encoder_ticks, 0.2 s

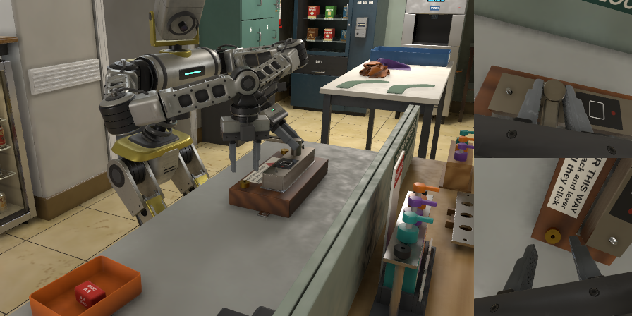R joints 83 44 -71 94 -95 104 -88, 479 -218 102, 0 0 -100, 70 72 0, 44. L joints 101 3 -104 98 -131 91 110, 512 -29 119, 77 15 -62, 19 -98 0, 27. Torso joints 312. Base. Camera 1082 -1038 493, -57 75 -34, 79 61 0
2988,2545,1239,3113,969,3229,1052,44,3194,2087,866,3167,556,3086,3294,27,312,0,0,2048

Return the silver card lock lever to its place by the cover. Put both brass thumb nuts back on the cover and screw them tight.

2987,2545,1239,3113,969,3229,1052,44,3194,2087,866,3167,556,3086,3294,42,312,0,0,2048
